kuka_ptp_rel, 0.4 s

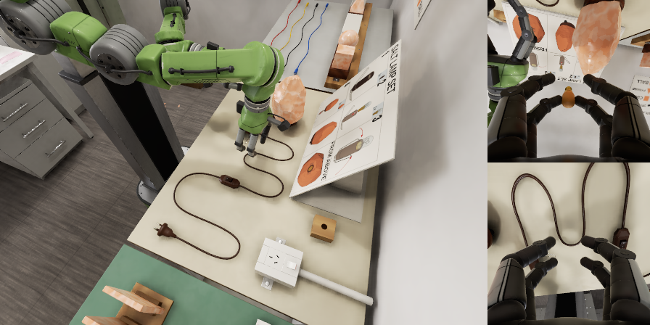R joints -17 4 53 41 137 126 -115, 521 -57 72, -7 0 -100, -4 -100 1, 36, tips 18 -26 147, 18 26 146, -18 26 146, -18 -26 146. L joints -53 -28 5 122 87 74 151, 442 74 194, 97 11 -20, -14 98 -13, 40, tips 18 28 147, 18 -28 147, -18 -16 144, -18 16 144. Torso joints 816. Base. Camera 719 -442 590, -30 49 -82, 88 47 -4

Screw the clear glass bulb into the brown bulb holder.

R: PTP_REL {A1 0.31, A2 0.63, A3 -0.55, A4 -0.41, A5 0.32, A6 -0.34, A7 -0.09}
R: GRIP(35.7)
L: PTP_REL {A1 0.27, A2 0.49, A3 0.06, A4 -0.44, A5 0.33, A6 -0.20, A7 -0.30}
L: GRIP(40.1)
SET_base({forward -34.1, left 26.8, turn_left 5.71})
